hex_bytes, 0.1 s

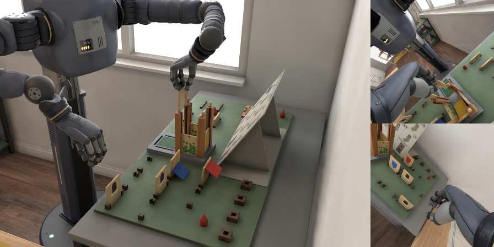R -247 570 844, 0 100 0, 98 0 -17, 17, tips 15 31 125, 21 63 125, 4 62 126, -13 63 121, -28 65 109. L 8 515 1211, 1 100 3, 83 1 -56, 1, tips 16 -39 125, 21 -56 126, 4 -54 125, -12 -50 122, -28 -51 110. Base. Camera 784, 1 48 88, 100 -2 0

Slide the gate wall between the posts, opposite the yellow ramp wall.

800800800800800800D328008008008008008008008008008008008008008008007FD802835800800800FFF800800800800800800800800800800800800800800800800800800
